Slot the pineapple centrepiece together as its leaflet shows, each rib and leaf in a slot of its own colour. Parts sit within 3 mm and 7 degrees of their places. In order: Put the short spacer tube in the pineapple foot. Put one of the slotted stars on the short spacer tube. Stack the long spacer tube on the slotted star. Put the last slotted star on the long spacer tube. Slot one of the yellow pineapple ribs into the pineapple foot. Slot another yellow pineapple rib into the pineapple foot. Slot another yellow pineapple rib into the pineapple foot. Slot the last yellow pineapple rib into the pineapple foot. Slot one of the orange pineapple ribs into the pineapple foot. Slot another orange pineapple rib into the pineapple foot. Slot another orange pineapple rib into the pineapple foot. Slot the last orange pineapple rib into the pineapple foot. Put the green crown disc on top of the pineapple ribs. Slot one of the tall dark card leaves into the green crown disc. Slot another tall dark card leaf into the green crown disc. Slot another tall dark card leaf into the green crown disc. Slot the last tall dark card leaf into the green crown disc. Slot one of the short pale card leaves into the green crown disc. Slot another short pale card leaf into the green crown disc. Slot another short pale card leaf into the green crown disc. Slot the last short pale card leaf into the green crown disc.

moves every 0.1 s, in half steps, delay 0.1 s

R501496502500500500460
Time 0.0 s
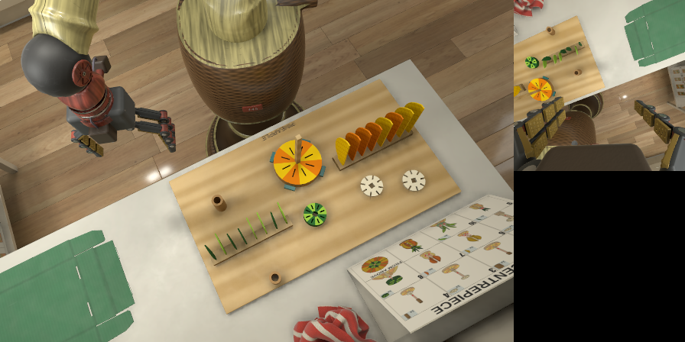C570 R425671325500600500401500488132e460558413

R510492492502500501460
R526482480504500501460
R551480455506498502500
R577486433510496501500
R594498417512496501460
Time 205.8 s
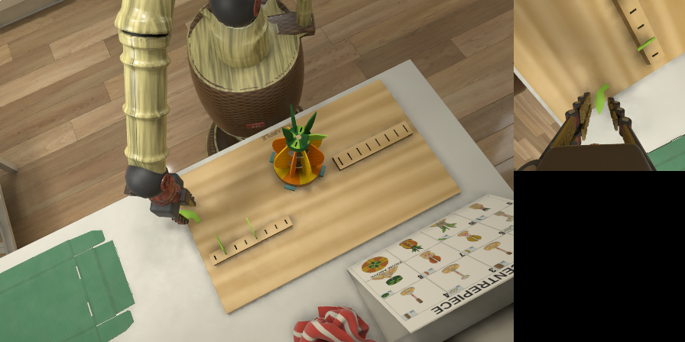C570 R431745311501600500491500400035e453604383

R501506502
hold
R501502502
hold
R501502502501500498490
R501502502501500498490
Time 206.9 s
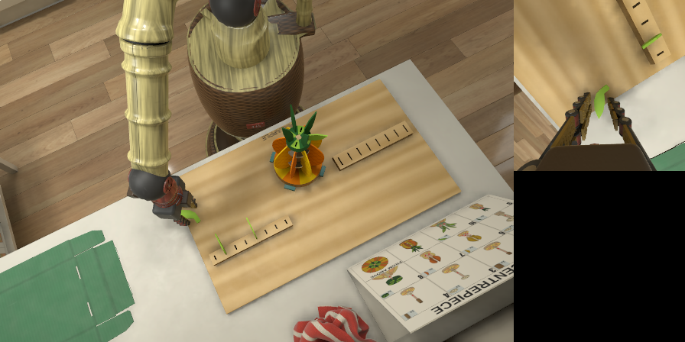C570 R431748311500600500491500400035e453606382

hold
hold
R501502504500500500489
hold
hold
R501500504501500498492
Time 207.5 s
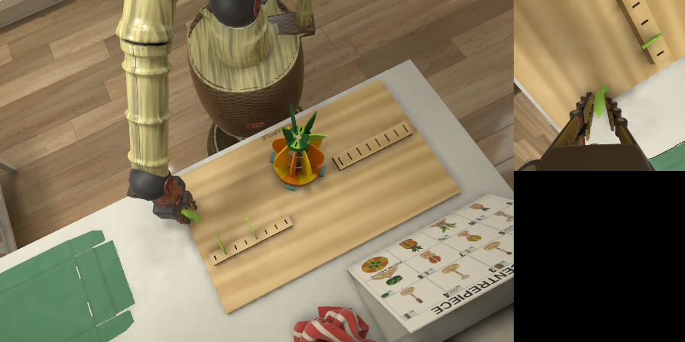C570 R431748311500600500491500400025e453606382

hold
hold
hold
hold
R501490502
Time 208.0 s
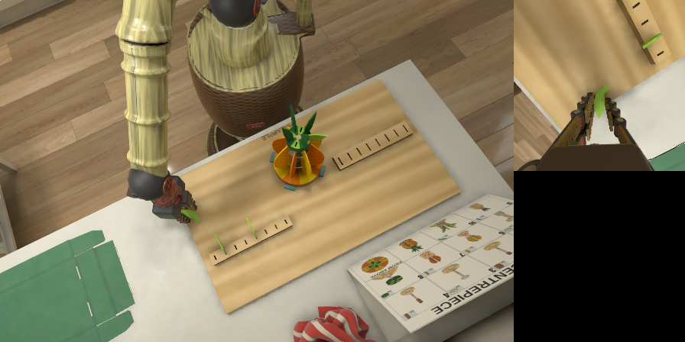C570 R431748311501600500491500400022e452606382

R501480502
R499480502
R499488502
hold
hold
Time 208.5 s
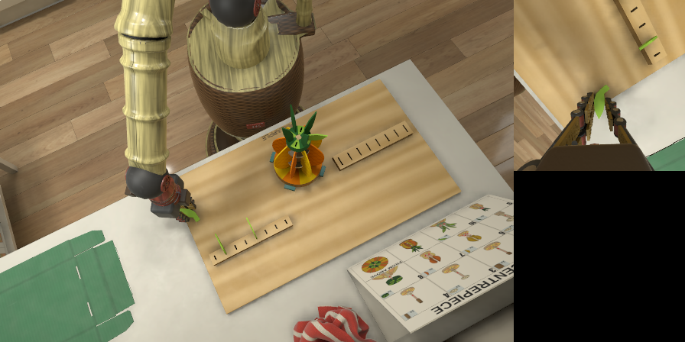C570 R431746311501600500491500400022e453604383

R481498501500508500500
R460496504499518502500
R447496513500524500500
R444496523499524502500
R447498536499524502500
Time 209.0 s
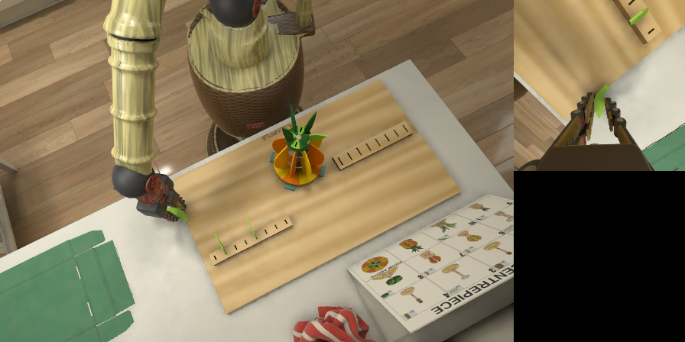C570 R423746312501600500478501402022e450605383

R453500546499522502500
R458504551499520502500
R462508552499518502500
R465510555499516502500
R469510556501516502500
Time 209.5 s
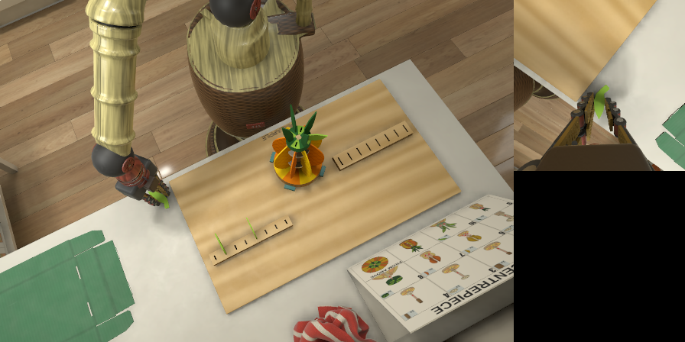C570 R410747324501600499460499408022e445604388

R478504546501512502500
R487500534501508502500
R495496517
hold
R502498501500500500500
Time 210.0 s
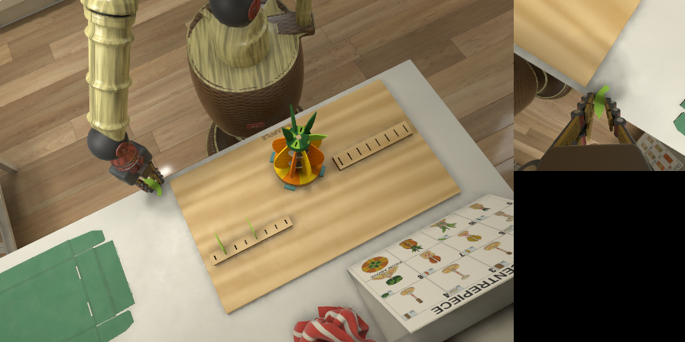C570 R405749333499600499453499412022e443603393

hold
hold
R501502502
R501510502
R501508502
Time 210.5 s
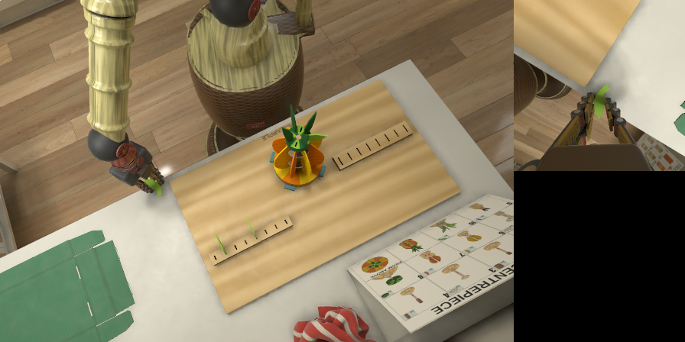C570 R405750332499600500453499412022e443603392

hold
hold
hold
R501496502500500500511
hold
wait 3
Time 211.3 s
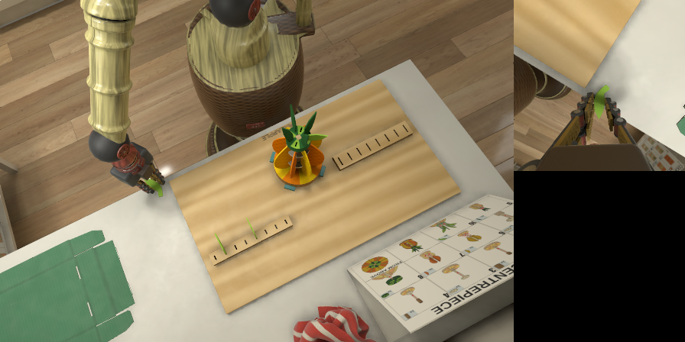C570 R405751333500600500453499412022e442604392

hold
hold
hold
R501488502
R501470502
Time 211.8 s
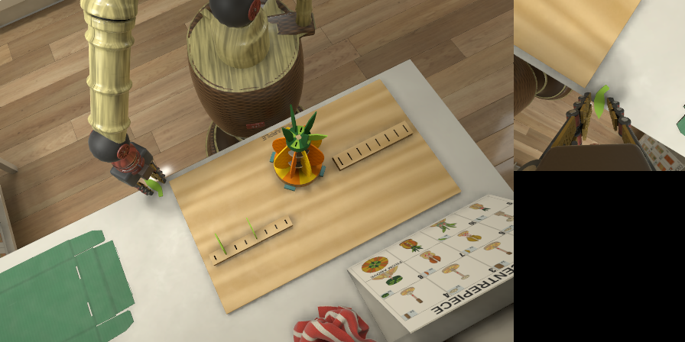C570 R405751333500600500453500412033e442604392

R502460501
R501462502
R501476502
hold
hold
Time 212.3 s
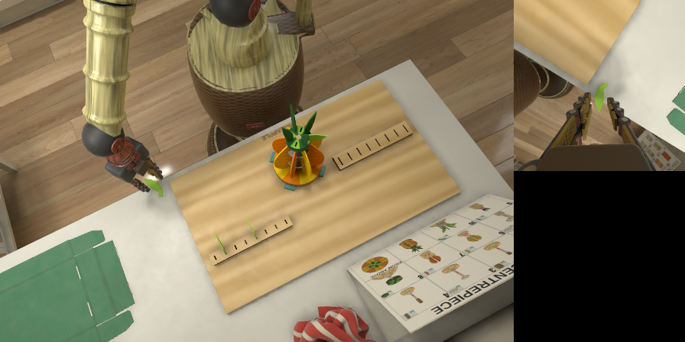C570 R405743333499600500453499412033e445600396

hold
hold
R500484506507512496487
R497476510515526489500
R493480513521540483500
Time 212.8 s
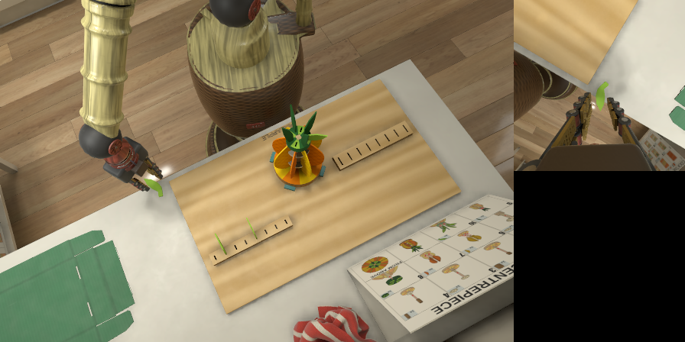C570 R405742333502600503448504415033e444601395

R494490515527548476500
R494494517528552472500
R494496517525552469500
R495498517521552468500
R495500517519552468500
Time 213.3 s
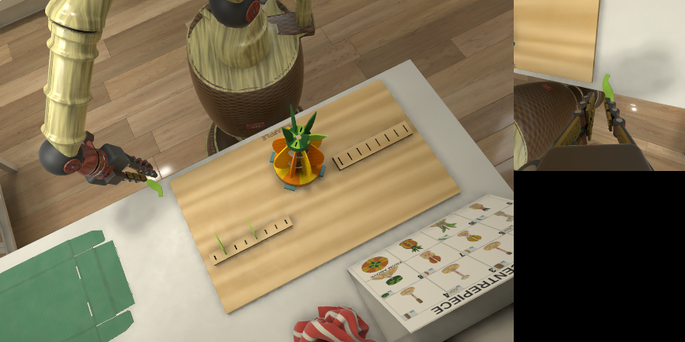C570 R403740336530594518421535449020e433606387

R495502517515552465500
R494502515512552464500
R494504515508552463500
R496504515504552462500
R496506515499552463500
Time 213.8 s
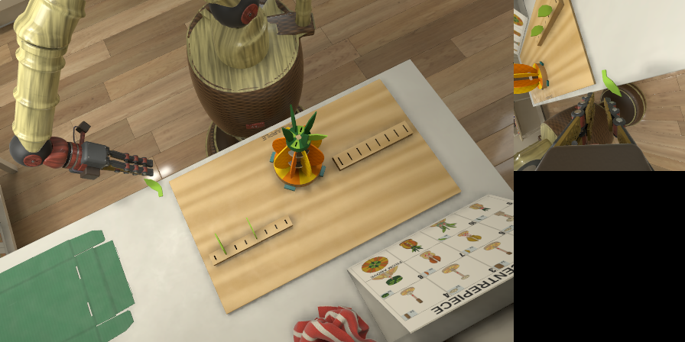C570 R401741340565576506424565493020e416616386

R495506513496552462500
R493506513491554463500
R493508513489554464500
R493508513486552465500
R493508513482552466500
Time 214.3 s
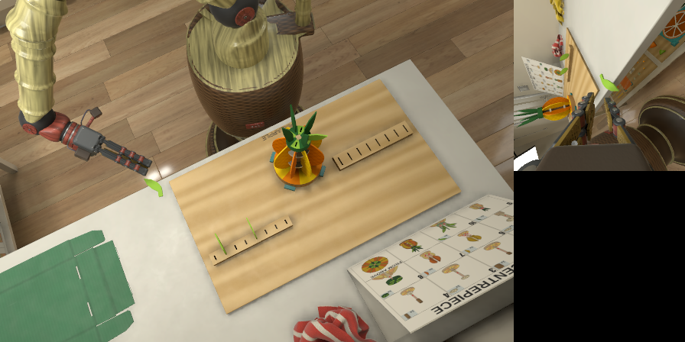C570 R399743343580549466455587519020e400625395

R493510513479552470500
R492512514477552471500
R490516514474552473500
R488520513471552476500
R490528514472548480500
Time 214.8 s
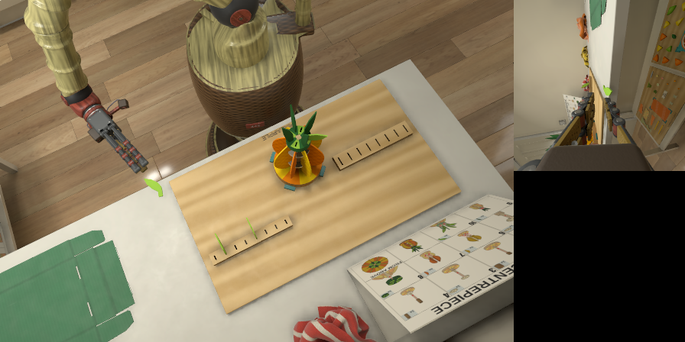C570 R395747346563517424489599513020e388637408

R491532512477540486500
R496532507486522492500
R502528501494508498500
R504516499
hold
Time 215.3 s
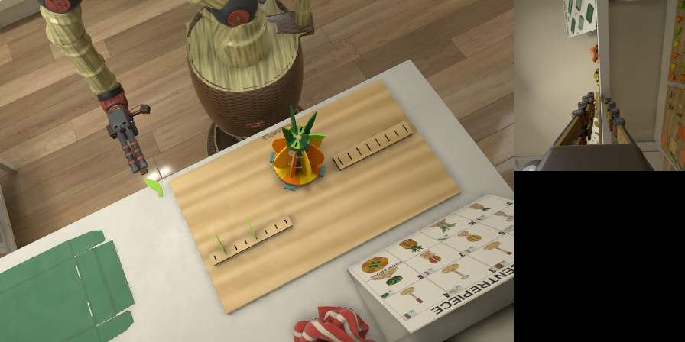C570 R393756347544500410500600500020e380653413

hold
hold
hold
R510496484
R519494468
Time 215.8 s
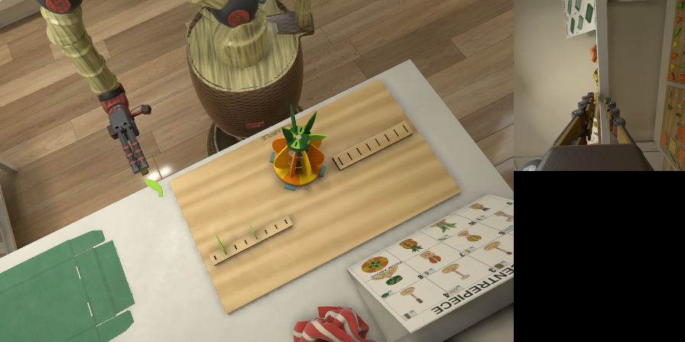C570 R393756347544500410500600500020e380653413

R523496460
R517496465
R513496474
R510496484
hold
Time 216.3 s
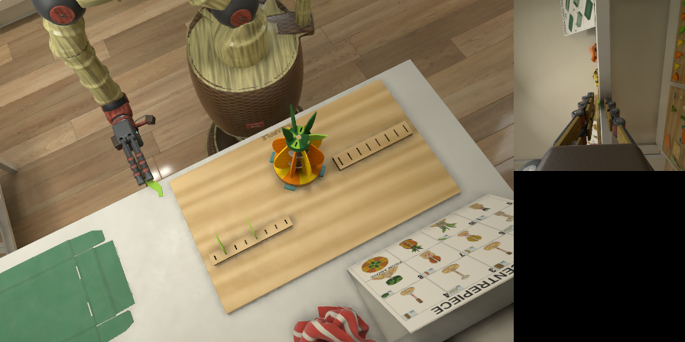C570 R398756338544500410500600500020e383653405

R502496501
hold
R502496501
hold
hold
R502496501500500500480
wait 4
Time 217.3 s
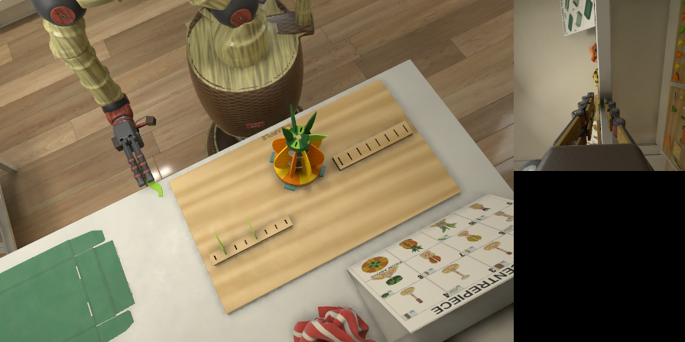C570 R398756337544500410500600500020e383653405

hold
hold
hold
hold
hold
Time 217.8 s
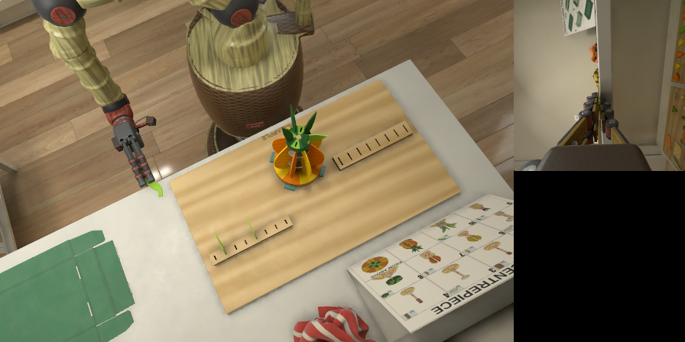C570 R398755337544500410500600500002e383653404

hold
hold
R502486501499500502500
R503462497
R507436489503500503500
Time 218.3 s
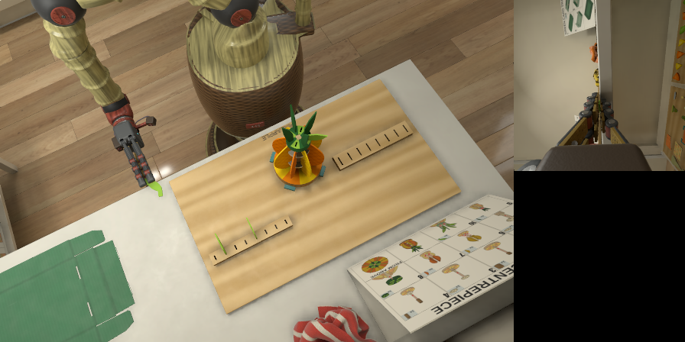C570 R398755337544500410500600500002e383652404

R513422483509498504500
R516422477520498509500
R514434477537500518500
R512444478548500523500
R511450482555498527500
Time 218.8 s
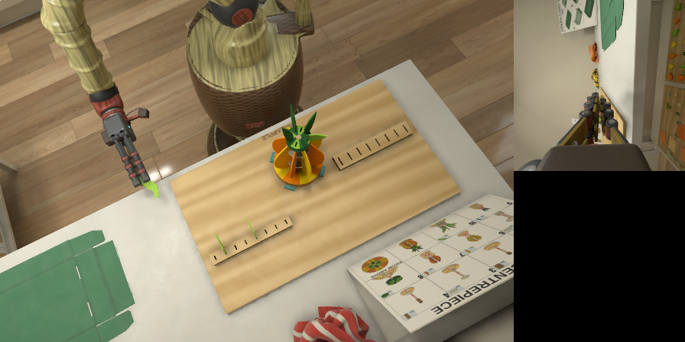C570 R401738332543518411492598516002e400626405

R510456484559498528500
R508458486559500528500
R508458486559500528500
R508456486559500528500
R508456486557500527500
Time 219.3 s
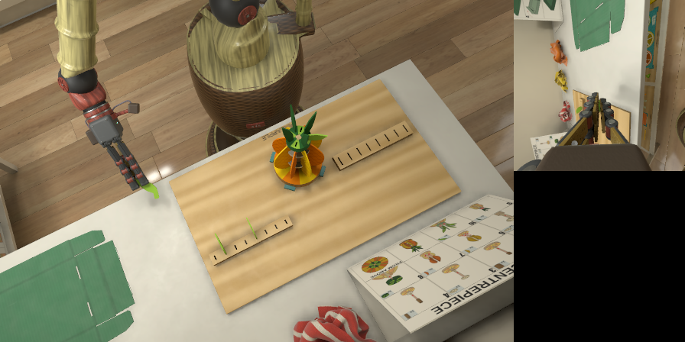C570 R404727327532568435470573561002e434597409

R508458486555500527500
R508458484555498527500
R508456484556498525500
R508450486552500524500
R507444487542502519500
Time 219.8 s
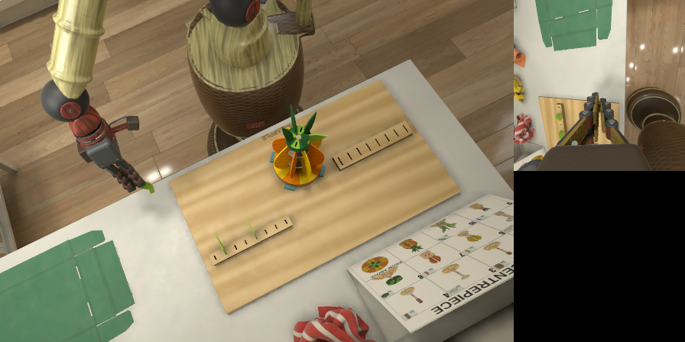C570 R407716322511597478457525587002e449589407

R507442489529500514500
R505454497517500506500
R503470503
hold
R501496502
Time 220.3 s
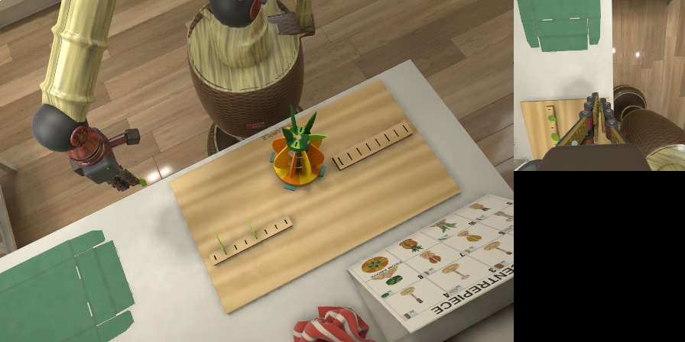C570 R408703319499600500456500590002e452589403

hold
hold
hold
hold
R503496505
hold
